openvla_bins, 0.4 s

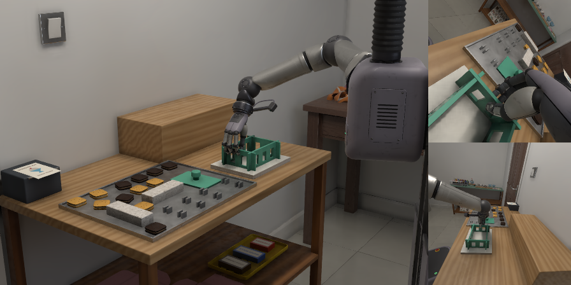R 76 26 1781, 6 95 32, -57 29 -77, 7, tips 13 30 105, 18 51 104, 3 50 103, -11 61 103. Base. Camera 1421, -1 -95 -30

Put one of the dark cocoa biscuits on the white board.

115 98 137 140 128 150 67 128 124 128 128 131 129 129 132 130 128 123 128 128 128 128
